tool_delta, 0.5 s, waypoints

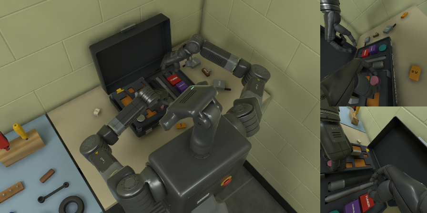R 52 1116 980, 0 100 0, -99 0 15, 20, tips 15 29 124, 23 65 125, 6 64 125, -10 40 66, -21 39 59. L 8 1185 823, 0 100 0, -42 0 -91, 25, tips 15 -26 124, 24 -64 126, 6 -67 126, -10 -43 56, -22 -42 51. Base. Camera 1268, 0 82 57, 100 0 0

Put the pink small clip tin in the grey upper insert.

R500500500500500500501t500500500i500500500m500500500r500500500l500500500 L500500490500500500507t500503499i500495499m500497499r500501502l501501502 B500500500
